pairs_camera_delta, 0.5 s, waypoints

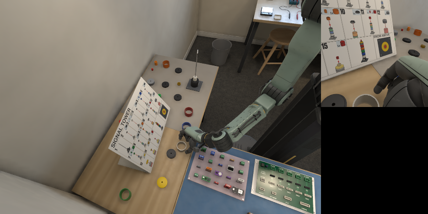R 127 202 967, -31 65 70, -34 -76 56, 43, tips 20 13 149, 20 99 150, 8 53 89, -13 48 80. Base. Camera 960, -9 -56 -82

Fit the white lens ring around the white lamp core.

position x=-8 y=+10 z=+10 grip=-4 thumb thumb_x=+0 thumb_y=+5 thumb_z=+0 index index_x=+0 index_y=-6 index_z=+0 middle middle_x=-1 middle_y=+0 middle_z=+0 ring ring_x=+0 ring_y=+1 ring_z=+0 | base forward=+0 left=+0 turn_left=+0.0
